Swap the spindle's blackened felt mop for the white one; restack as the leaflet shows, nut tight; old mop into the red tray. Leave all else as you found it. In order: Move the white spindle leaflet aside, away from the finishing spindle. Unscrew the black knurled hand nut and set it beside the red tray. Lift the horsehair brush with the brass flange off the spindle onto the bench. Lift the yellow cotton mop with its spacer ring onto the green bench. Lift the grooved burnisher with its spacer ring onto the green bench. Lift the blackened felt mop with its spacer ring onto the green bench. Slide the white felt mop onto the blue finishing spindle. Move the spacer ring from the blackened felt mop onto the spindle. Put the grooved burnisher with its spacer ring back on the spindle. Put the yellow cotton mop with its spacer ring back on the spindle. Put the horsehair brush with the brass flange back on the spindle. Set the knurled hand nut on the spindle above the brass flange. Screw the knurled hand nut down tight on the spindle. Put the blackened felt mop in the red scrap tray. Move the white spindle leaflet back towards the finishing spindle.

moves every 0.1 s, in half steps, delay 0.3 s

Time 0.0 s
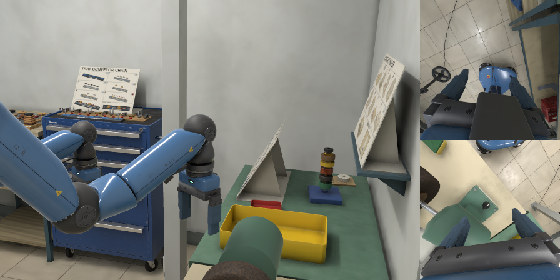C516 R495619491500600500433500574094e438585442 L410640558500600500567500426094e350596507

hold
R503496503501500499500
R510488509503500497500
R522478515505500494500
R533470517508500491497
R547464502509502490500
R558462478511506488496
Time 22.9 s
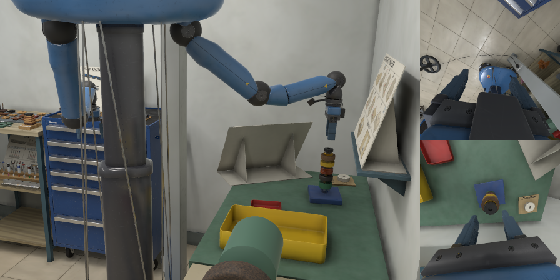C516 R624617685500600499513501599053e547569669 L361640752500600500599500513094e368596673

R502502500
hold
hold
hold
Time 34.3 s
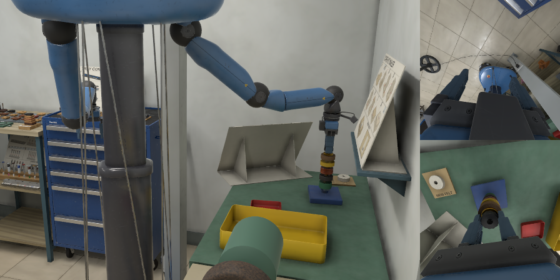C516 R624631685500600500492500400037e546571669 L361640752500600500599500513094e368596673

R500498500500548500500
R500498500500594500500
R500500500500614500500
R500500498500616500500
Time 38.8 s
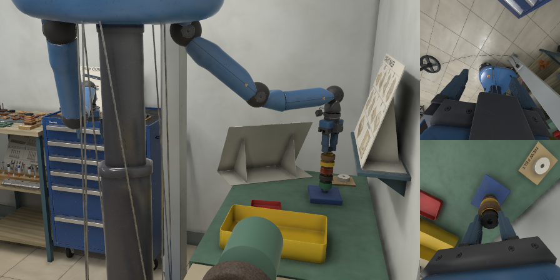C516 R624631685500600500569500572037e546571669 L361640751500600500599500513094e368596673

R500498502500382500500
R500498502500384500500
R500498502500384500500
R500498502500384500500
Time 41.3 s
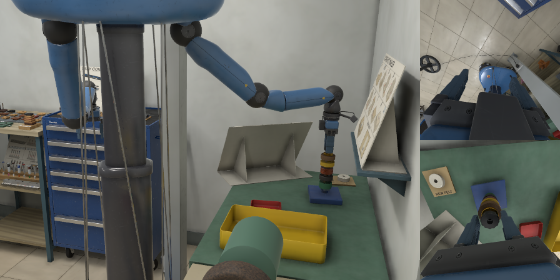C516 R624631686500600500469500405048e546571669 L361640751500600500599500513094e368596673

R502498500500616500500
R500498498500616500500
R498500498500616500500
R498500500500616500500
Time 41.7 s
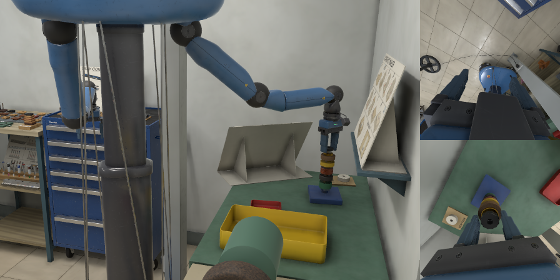C516 R624631686500600500411500454048e546571669 L361640752500600500599500513094e368596673

R500498500500616500500
R500500500500618500500
R500500500500616500500
R500500500500616500500
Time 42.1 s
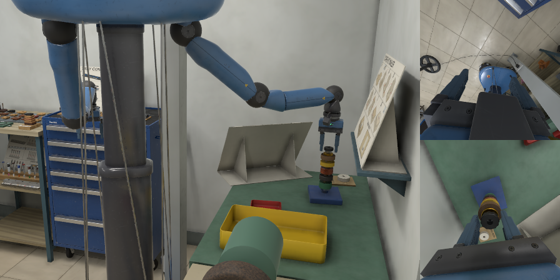C516 R624631685500600500413500549048e546571669 L361640751500600500599500513094e368596673

R500498500500616500500
R500498500500616500500
R500500500500616500500
R500500500500616500500
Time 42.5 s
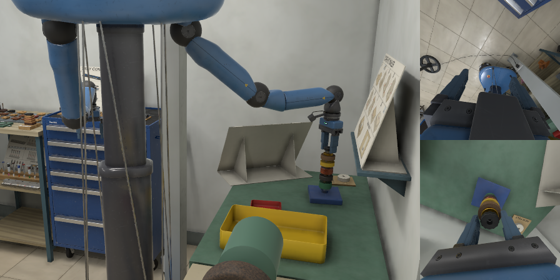C516 R624631686500600500483500599048e546571669 L361640751500600500599500513094e368596673

R500498500500616500500
R500498500500616500500
R500500498500616500500
R500500498500616500500
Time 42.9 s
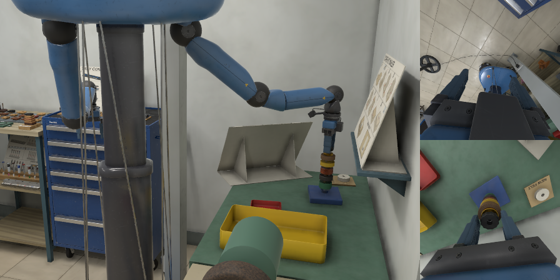C516 R624631686500600500566501575048e546570670 L361640751500600500599500513094e368596673

R500500500500616500500
R500500500500616498500
R500498500500616498500
R498498500500616500500
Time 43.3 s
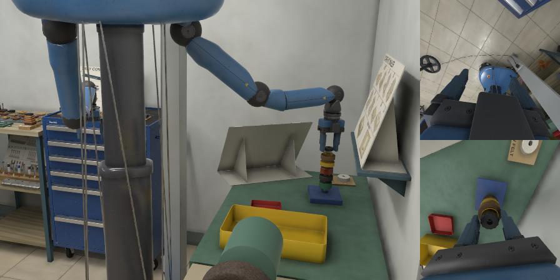C516 R624631685499600500600501497048e546570669 L361640751500600500599500513094e368596673

R498500500500608500481
R500500500500568500500
R500500500500524500500
hold
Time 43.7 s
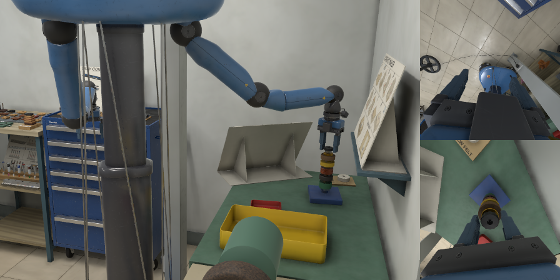C516 R624631685500600500562500421048e546571669 L361640751500600500599500513094e368596673

hold
hold
hold
hold
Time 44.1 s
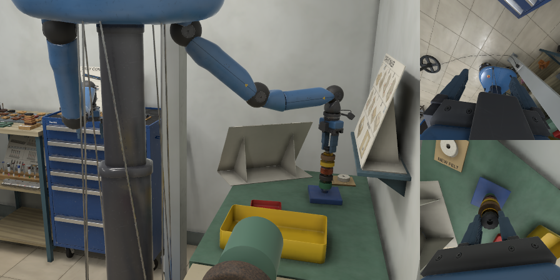C516 R624631685500600500545500411037e546571669 L361640751500600500599500513094e368596673

R500500500500450500500
R500500500500402500500
R500500500500386500500
R500500500500384500500
R500500500500384500500
R500500500500384500500
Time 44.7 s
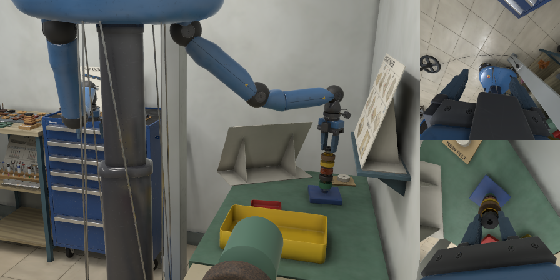C516 R624631686500600500581500441037e546571669 L361640751500600500599500513094e368596673

R500500500500384500500
R500500500500384500500
R500500500500382500500
R500500500500382500500
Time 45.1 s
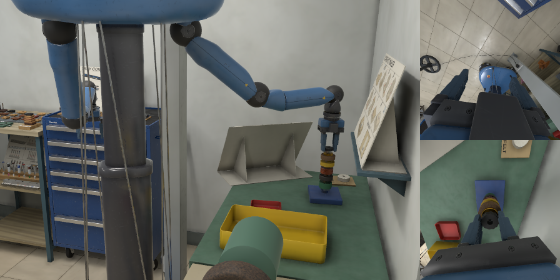C516 R624631686500600500597500525037e546571669 L361640751500600500599500513094e368596673

R500500500500384500500
R500500500500384500500
R500500500500384500500
R500500500500384500500
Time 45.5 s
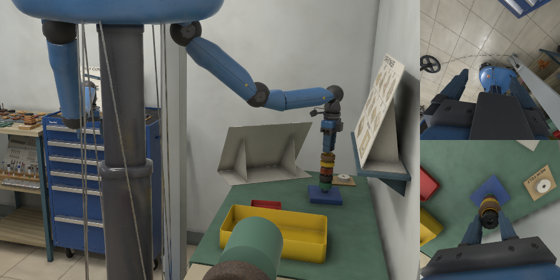C516 R624631685500600500542500591037e546571669 L361640751500600500599500513094e368596673

R500500500500384500500
R502500500500384500500
R500500500500384500500
R500500500500382500500
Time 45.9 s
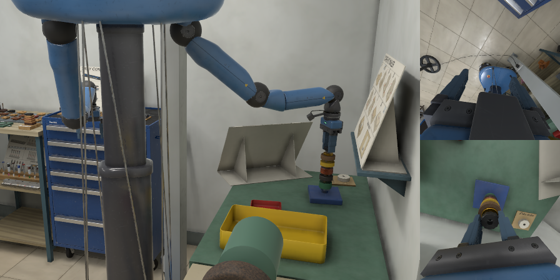C516 R624631685500600500456500590037e546571669 L361640751500600500599500513094e368596673

R500500500500382500500
R500500502500384500500
R500500502500384500500
R500500502500384500500
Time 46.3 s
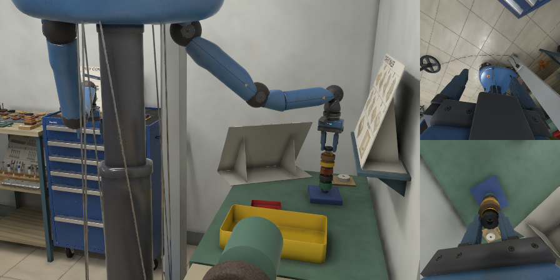C516 R624631685500600500406500533037e546571669 L361640751500600500599500513094e368596673

R500500500500384500500
R500500500500384500500
R500500502500384500500
R500500502500392500510
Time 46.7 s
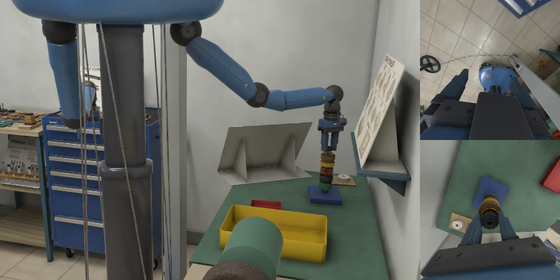C516 R624631685500600500421500439037e546571669 L361640751500600500599500513094e368596673

R500500500500432500500
R500500500500476500500
hold
R500500500500508500500
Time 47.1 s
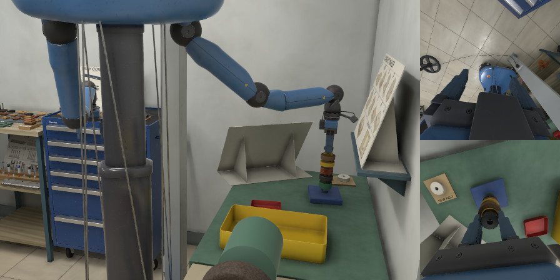C516 R624631685500600500489500401037e546571669 L361640751500600500599500513094e368596673

R500500500500550500500
R500498500500594500500
R500498500500612500500
R500498498500614500500
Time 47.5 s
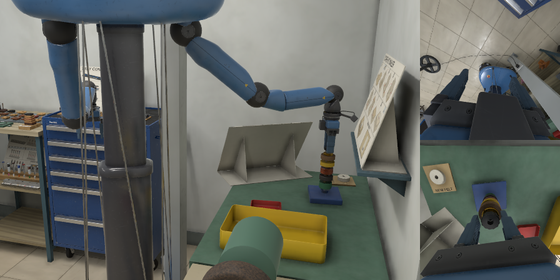C516 R624631686500600500487500401047e546571669 L361640752500600500599500513094e368596673

R500500500500616500500
R500500500500616500500
R498500500500616500500
R498500498500616500500
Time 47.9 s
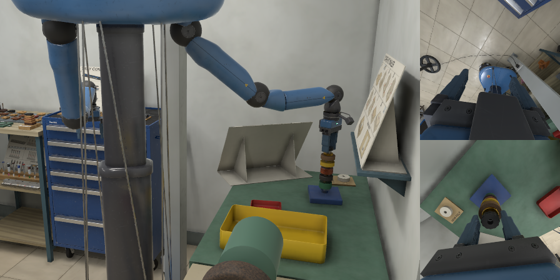C516 R624631686500600500424500435047e546571669 L361640751500600500599500513094e368596673

R500500500500616500500
R500498500500616500500
R500498500500616500500
R500500500500618500500
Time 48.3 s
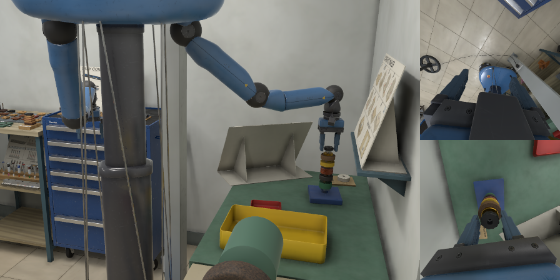C516 R624631685500600500404500529047e546571669 L361640752500600500599500513094e368596673

R500500500500618500500
R500500500500616500500
R500500498500616500500
R500498498500616500500
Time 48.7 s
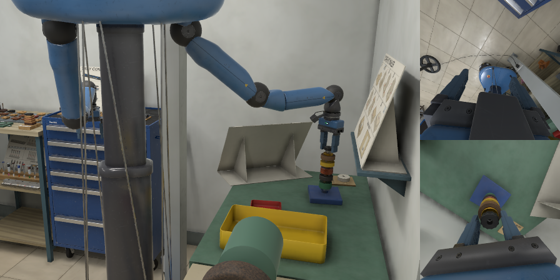C516 R624631686500600500462500593047e546571669 L361640751500600500599500513094e368596673

R500498500500616500500
R500500500500616500500
R498500500500616500500
R500498500500616500500
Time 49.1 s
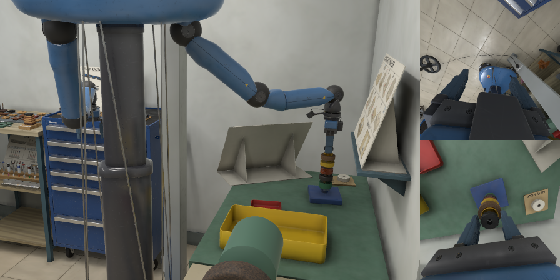C516 R624631685500600499548501588047e546570669 L361640751500600500599500513094e368596673

R500500500500616498500
R500500500500616498500
R498500500500616500500
R500498500500616500500
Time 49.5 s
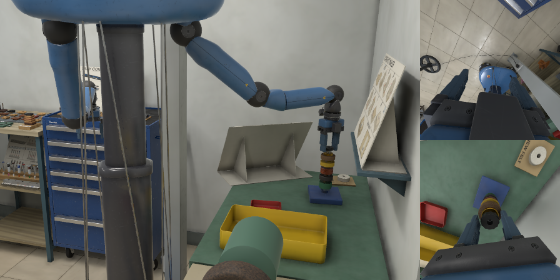C516 R624631686499600500596501529047e546570669 L361640752500600500599500513094e368596673

R500500500500616500500
R500500500500608500481
R500498500500568500500
hold
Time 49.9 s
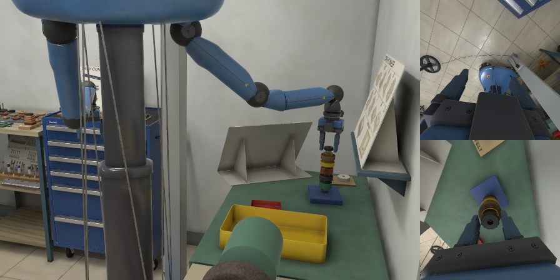C516 R624631686500600500577500436047e546571669 L361640751500600500599500513094e368596673

hold
R500500500500500500500
hold
hold
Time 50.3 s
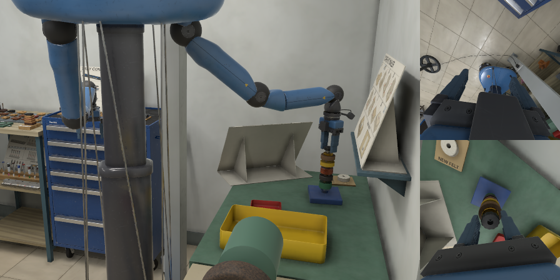C516 R624631686500600500545500411038e546571669 L361640751500600500599500513094e368596673

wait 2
R500500500500450500500
R500500500500402500500
R500500500500386500500
R500498500500384500500
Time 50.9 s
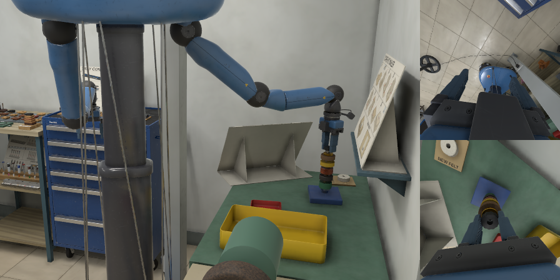C516 R624631685500600500549500413037e546571669 L361640751500600500599500513094e368596673

R500498500500384500500
R500498500500384500500
R500498500500384500500
R500498500500384500500
